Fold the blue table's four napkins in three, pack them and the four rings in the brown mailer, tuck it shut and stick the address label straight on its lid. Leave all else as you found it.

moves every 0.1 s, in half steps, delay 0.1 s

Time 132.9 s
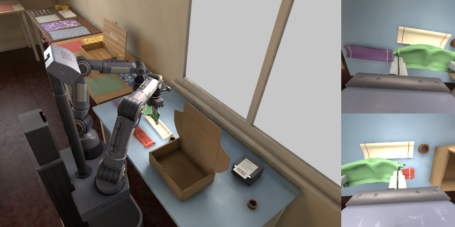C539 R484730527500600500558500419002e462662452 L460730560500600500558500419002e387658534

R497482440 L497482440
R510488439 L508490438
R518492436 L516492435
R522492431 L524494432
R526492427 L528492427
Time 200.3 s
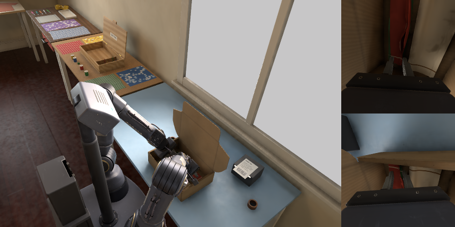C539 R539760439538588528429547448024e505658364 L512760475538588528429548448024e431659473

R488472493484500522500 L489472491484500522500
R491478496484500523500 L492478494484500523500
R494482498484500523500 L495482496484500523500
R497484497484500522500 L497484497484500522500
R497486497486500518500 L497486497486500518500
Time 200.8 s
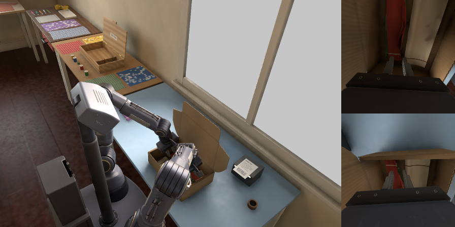C539 R537754437520597515422525443024e507658362 L510754473520597515422525443024e429660475

R497488497489500515500 L496490498489500515500
L498494499494500508500
R498496499498500504500 L498496499498500504500
hold
hold
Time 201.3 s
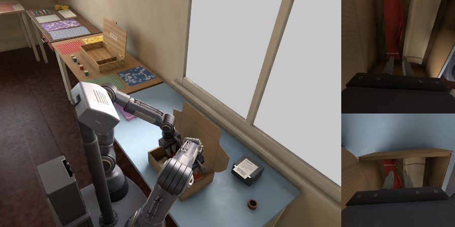C539 R536752437511599508420514442024e509659365 L510752473511599508420514442024e433661476

R507506503497500501496 L506504502499500502511
R515510506 L512512507497500503500
R522516509496500505500 L519518512496500505500
R524518510498500506500 L521518513495500507500
R524522510497500507500 L519520512494500508500
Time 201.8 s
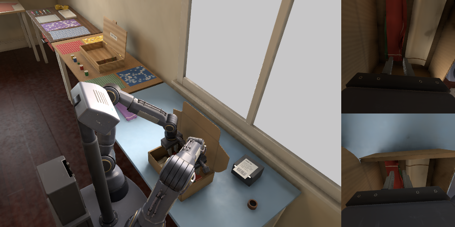C539 R540755439508599506420510441020e511660371 L513755475508600506419510441035e439662478

R518526508495500507500 L515524511494500508500
R510530506495500507500 L508530506494500508500
R506532502495500507500 L502534501494500508500
R502532501495500507500 L498532499
R498528499496500505500 L497526497497500503500
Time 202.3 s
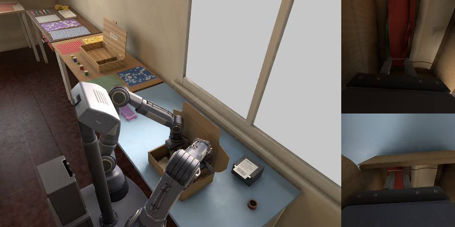C539 R543762440502600502419503441020e515662377 L515762477500600501419501441035e446665481

R494518498498500504500 L495518496
R497512497499500502500 L495514496500500500500
hold
hold
hold
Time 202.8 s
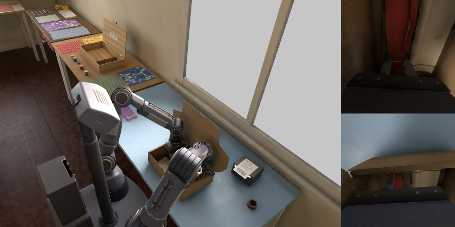C539 R543766440500600500419500441020e517663381 L515766476500600500419500441035e449666481

R496500498
R496504498 L498502499
R495506496 L498508499
R497508497 L498510499
R498506499 L498508499
R498506499 L498508499
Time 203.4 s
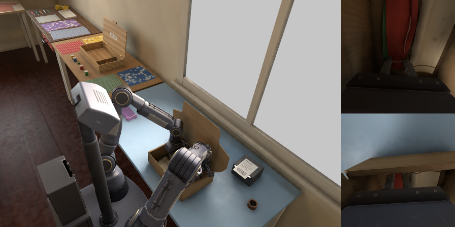C539 R543767440500600501419501441020e517663381 L515767476500600500419500441035e449666482

L498506499
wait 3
R495504496499500502520 L500504500500500500520
R492502494 L502504501
R490502492 L503504503
R492502494 L501502503
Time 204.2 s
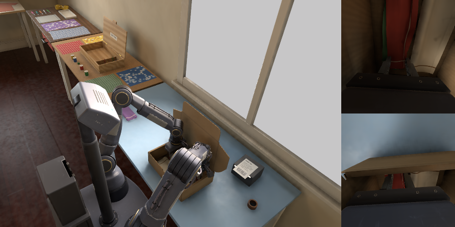C539 R542767439499600500419500441035e517663380 L515767477501600500419501441047e449666482

R493502495
R495502496498500499500 L500502500
hold
hold
hold
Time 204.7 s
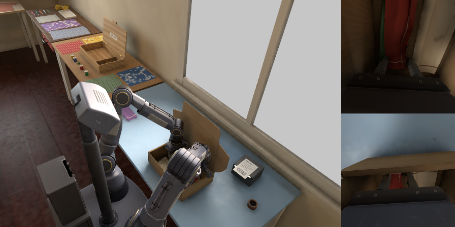C539 R541767439500600500419500441040e517663380 L516767477501600500419501441055e449666482

R497486497 L498488499
R497470497 L498472499
R498456499 L498454499
R496448498 L497446497
R493440497 L492442494
R489434495 L486436492
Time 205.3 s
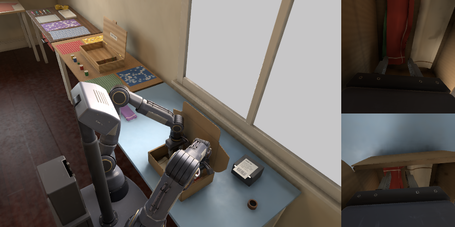C539 R541760438500600500419500441040e515661376 L515760477500600500419501441055e446665481

R486434492 L480434491
R486438492 L478436491
R486446492 L480446490
R490462494 L484460491
R493478497 L489478495
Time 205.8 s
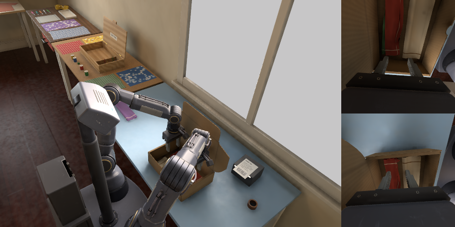C539 R538744437500600500419500441040e510659368 L511744475501600500419501441055e436662478

hold
hold
hold
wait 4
B500502500
B500507500
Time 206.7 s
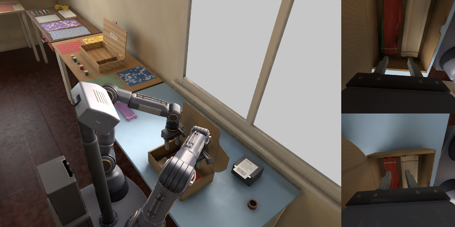C539 R537741437500600500419500441040e510659367 L510741474500600500419500441055e434661477

B500515500
B499524500
B499533500
B499541500
B499547500
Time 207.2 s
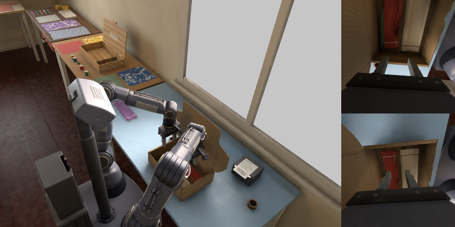C539 R532741444500600500419500441040e504659374 L504741481500600500419500441055e429661485

R498500499 B499554499
B499559499
B499564500
B498569500
B498571500
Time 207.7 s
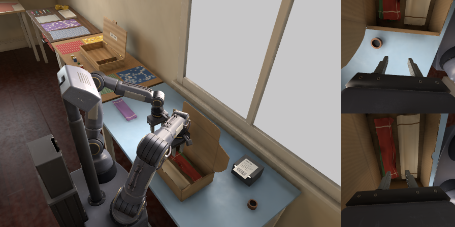C539 R515741466500600500419500441040e487659396 L488741504500600500419500441055e412661507

B499573500
B499574500
B499576500
B498576499
B498573500
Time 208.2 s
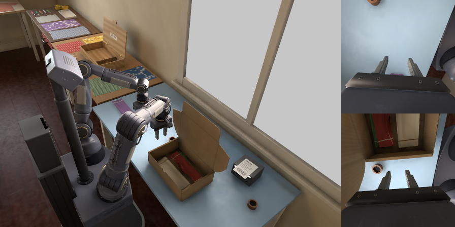C539 R492741496500600500419500441040e464659426 L465741534500600500419500441055e389661537

B498571500
B499567500
B499562499
B499557500
B499550500
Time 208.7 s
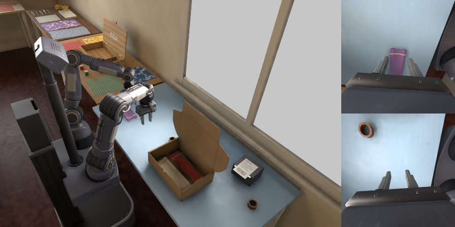C539 R470741524500600500419500441040e443659455 L443741562500600500419500441055e368661565

B499544500
L502498496 B499538499
B499530500
B499521500
B500512500
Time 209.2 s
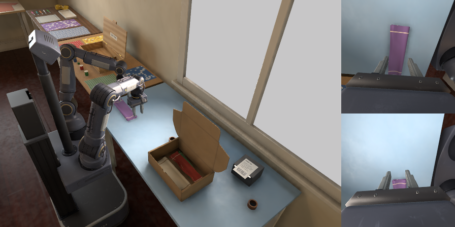C539 R456741543500600500419500441040e429659473 L429741581500600500419500441055e354661584

hold
hold
hold
hold
hold
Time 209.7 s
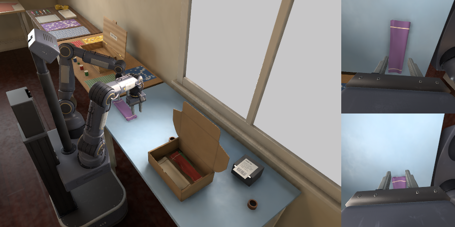C539 R456741544500600500419500441040e428659474 L429741582500600500419500441055e353661585

R498502510498500504493 L498502510497500503493
R495508522494500508500 L497508523494500508500
R493512536491500511500 L495512537493500512500
R492512544490502513500 L492512544490502513493
R492512551489502515500 L492512551489502515500
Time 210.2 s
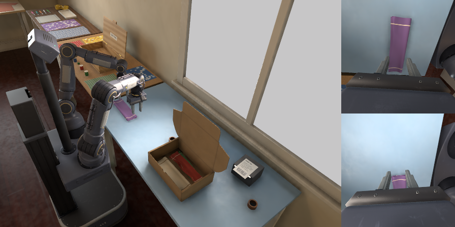C539 R455743548495600496419494442039e430660481 L428743586495600497419494442048e356662587

R491516553489502517493 L493514553488502519493
R492518555488500519500 L492518555487500521500
R492518555487500521500 L492518555488500519493
R491520553487502521500 L490520554488502519500
R491520548488502519500 L492520549486502518500
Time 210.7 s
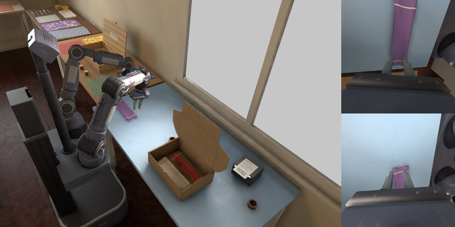C539 R453747564477596484421472445026e438670505 L426747601478596485421473445028e367669595

R492522540489502517500 L493522543488500519500
R492524534489500515500 L494524534489500517500
R493528521492500514500 L493528521491500516500
R494530510492500514500 L492530510493500512500
R486538496493500512500 L486540496494500510500
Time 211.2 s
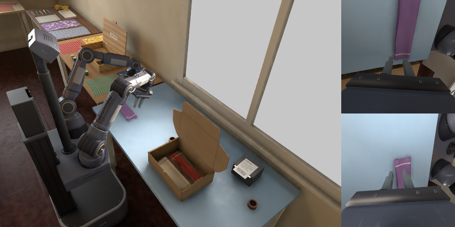C539 R451754572464590475426456449026e443680518 L425754611464590475426456449028e376677602

R479546487494500508500 L481546488494500508500
R478542484496500505500 L480542485495500507500
R484532487 L484532487
R489522491 L489522491
R492516492 L492514492
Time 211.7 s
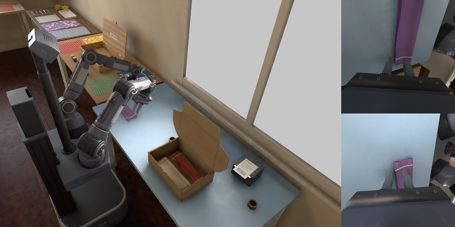C539 R447763570459587471429450451026e444682520 L421764609459586471429450451028e377679603

R495508496 L495506496
hold
hold
R499502497501500498493 L496502498503500499493
R499504497503500497500 L496504498503500497500
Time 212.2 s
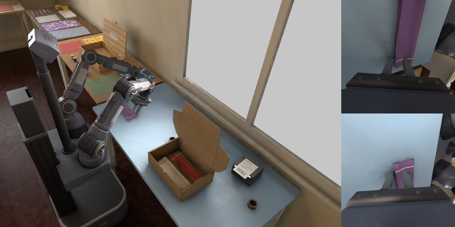C539 R446766570459587472429450451026e444682520 L420765608459587471429450451028e377679604

R497506497503500497500 L496506498503500497500
R497508497502500496500 L499506497502500496493
R496508498501500498493 L499506497
L499504497501500498495
R498504499500500500495
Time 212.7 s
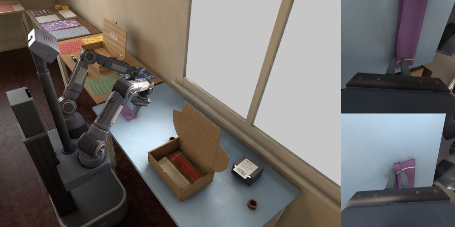C539 R446766569461588473427453450012e443681519 L420767608461588473427453450008e376678603

L499502497500500500497
R499500497500500500497
L499500497
hold
L499500497500500500497
hold
R498500499500500500504
R498498499 L499498497501500498504
R497486497503500497500 L497488497503500497500
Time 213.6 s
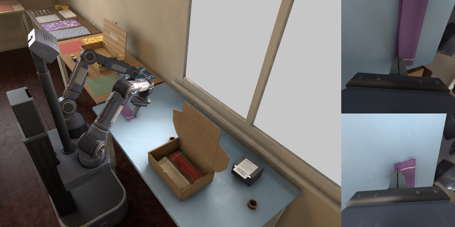C539 R446767569461588473427453450002e443681519 L420767608461588473427453450002e376678603

R493472495505500493500 L493474495505500493500
R492460492506500490500 L492458492506500490500
R490452492507500488500 L490450492507500488500
R490446492509500489500 L490446492507500488500
R490442492509500489500 L489442491509500489500
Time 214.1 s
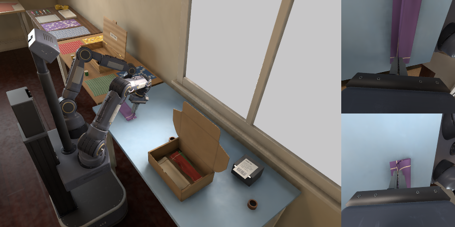C539 R445760568467591477425459448002e440675514 L418760607467592477425460448002e369673600

R490442492507500488500 L489442491509500489500
R489440491508500486500 L490440492509500489500
R489438491508500486500 L490438492507500488500
R489434491510500487500 L489434491508500486500
R488432493510500487500 L486430492510500487500
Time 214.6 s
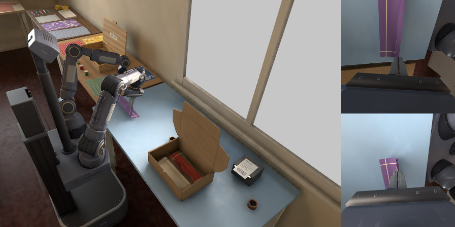C539 R442745567477596484421472446002e433667504 L416745605477596484421472445002e357666594

R488432493509500489500 L488432493509500489500
R490436492506500490500 L490438492509500489500
R493440491506500490500 L493440491506500490500
R496446488506500490500 L495444487506500492500
R501452483506500492500 L501450483505500493500
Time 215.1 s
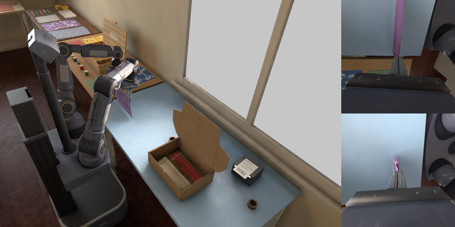C539 R440727565488599492418486444002e426661493 L413727603489599492419486444002e344661587

R509452473505498493500 L507452473506500492500
R517452464505498493500 L515452463506500492500
R522452457505498493500 L521454455505498493500
R526454453503498493500 L525456452504498495500
R529458451503498493500 L526458448504498495500
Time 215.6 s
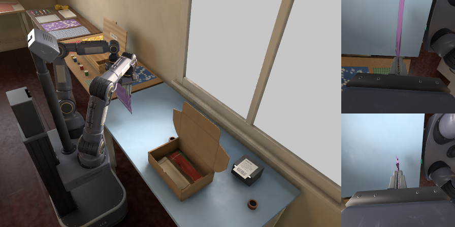C539 R443716558494600496419493442002e425659485 L416716596494600496418493443002e342660585

R527464451504498495500 L525462450504498495500
R526466453504500495500 L525466452502498494500
R524470458502500496500 L522470457502498494500
R518476468502498496500 L517476466
R514484478 L512482477502500496500
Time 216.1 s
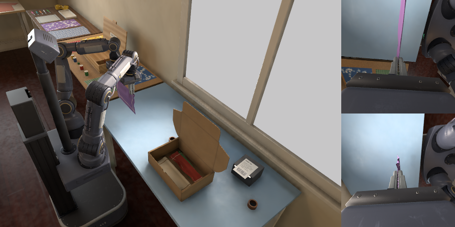C539 R451706546499600499419499441002e424658473 L423706583499600500419499441002e347660583

R505490487501500498500 L505490487501500498500
hold
R498498499
L498500499
hold
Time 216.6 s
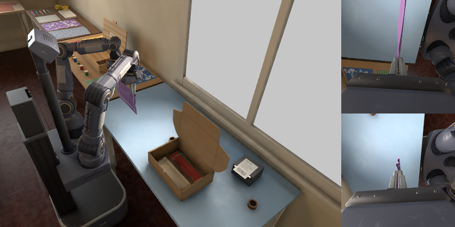C539 R452705544500600500419500441002e424658471 L424705581500600500419500441002e347660583

hold
hold
hold
hold
hold
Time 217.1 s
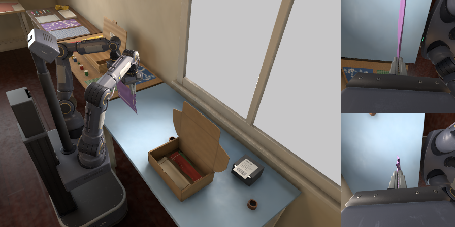C539 R452705544500600500419500441002e424658471 L424705581500600500419500441002e347660583

hold
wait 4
B500496500
B500489500
B500479500
B501471500
